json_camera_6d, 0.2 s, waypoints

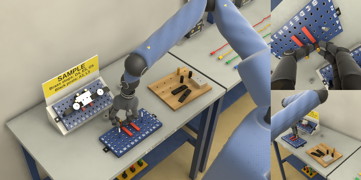R -60 141 1627, -15 68 72, -99 -6 -15, 15, tips 0 -19 177, 15 18 178, -15 18 178. Base. Camera 2155, 1 -72 -70
{"arm": {"position": [-0.060, 0.141, 1.627], "rotation": [0.063, 0.731, -0.679, -0.987, -0.056, -0.152], "gripper": 0.015, "thumb": [0.000, -0.019, 0.177], "index": [0.015, 0.018, 0.178], "middle": [-0.015, 0.018, 0.178]}, "base": [0.000, 0.000, 0.000]}

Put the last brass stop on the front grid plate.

{"arm": {"position": [-0.059, 0.129, 1.616], "rotation": [0.063, 0.731, -0.680, -0.986, -0.059, -0.155], "gripper": 0.014, "thumb": [0.000, -0.019, 0.177], "index": [0.015, 0.019, 0.178], "middle": [-0.015, 0.018, 0.178]}, "base": [0.000, 0.000, 0.000]}
